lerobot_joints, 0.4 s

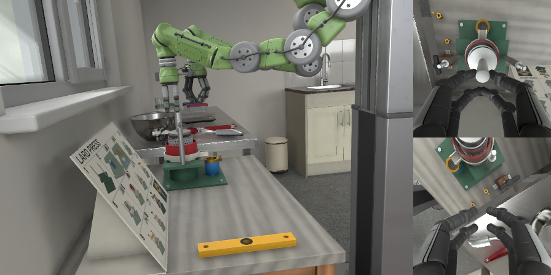R joints 0 4 87 27 110 159 134, 551 -201 285, 0 0 -100, 91 -41 0, 15, tips 18 -15 146, 18 16 146, -18 16 147, -18 -16 147. L joints -21 46 28 41 116 152 55, 630 -10 272, 0 0 -100, -14 99 0, 17, tips 18 17 145, 18 -16 146, -18 -6 144, -18 3 145. Torso joints 757. Base. Camera 445 1137 399, 6 -98 -21, -100 -4 -7
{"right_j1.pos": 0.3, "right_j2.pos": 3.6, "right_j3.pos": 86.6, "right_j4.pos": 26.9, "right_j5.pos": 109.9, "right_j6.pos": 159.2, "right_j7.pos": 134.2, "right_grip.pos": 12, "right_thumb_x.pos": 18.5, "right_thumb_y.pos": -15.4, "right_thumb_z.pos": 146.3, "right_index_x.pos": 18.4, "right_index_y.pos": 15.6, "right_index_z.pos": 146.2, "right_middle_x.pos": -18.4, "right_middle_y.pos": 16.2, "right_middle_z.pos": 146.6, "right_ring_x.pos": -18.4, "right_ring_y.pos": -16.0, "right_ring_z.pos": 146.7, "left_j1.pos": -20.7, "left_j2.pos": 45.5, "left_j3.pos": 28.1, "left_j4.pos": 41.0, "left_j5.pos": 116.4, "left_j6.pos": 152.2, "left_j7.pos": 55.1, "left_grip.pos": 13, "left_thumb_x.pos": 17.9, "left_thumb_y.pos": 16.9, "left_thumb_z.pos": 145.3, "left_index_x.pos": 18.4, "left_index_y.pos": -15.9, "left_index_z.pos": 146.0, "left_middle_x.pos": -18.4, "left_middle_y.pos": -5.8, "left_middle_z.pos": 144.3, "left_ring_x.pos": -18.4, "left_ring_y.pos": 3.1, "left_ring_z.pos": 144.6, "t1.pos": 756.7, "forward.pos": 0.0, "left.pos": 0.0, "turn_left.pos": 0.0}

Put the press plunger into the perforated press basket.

{"right_j1.pos": 0.3, "right_j2.pos": 3.5, "right_j3.pos": 86.7, "right_j4.pos": 26.9, "right_j5.pos": 109.9, "right_j6.pos": 159.2, "right_j7.pos": 134.2, "right_grip.pos": 12, "right_thumb_x.pos": 18.5, "right_thumb_y.pos": -15.2, "right_thumb_z.pos": 146.0, "right_index_x.pos": 18.4, "right_index_y.pos": 15.9, "right_index_z.pos": 146.3, "right_middle_x.pos": -18.4, "right_middle_y.pos": 16.7, "right_middle_z.pos": 146.1, "right_ring_x.pos": -18.4, "right_ring_y.pos": -16.3, "right_ring_z.pos": 146.3, "left_j1.pos": -20.5, "left_j2.pos": 44.6, "left_j3.pos": 26.8, "left_j4.pos": 42.6, "left_j5.pos": 117.9, "left_j6.pos": 151.0, "left_j7.pos": 56.1, "left_grip.pos": 2, "left_thumb_x.pos": 18.9, "left_thumb_y.pos": -13.1, "left_thumb_z.pos": 129.3, "left_index_x.pos": 16.4, "left_index_y.pos": 29.1, "left_index_z.pos": 114.0, "left_middle_x.pos": -18.4, "left_middle_y.pos": 34.2, "left_middle_z.pos": 113.6, "left_ring_x.pos": -18.4, "left_ring_y.pos": -37.4, "left_ring_z.pos": 112.1, "t1.pos": 756.8, "forward.pos": 0.2, "left.pos": 0.1, "turn_left.pos": 0.0}
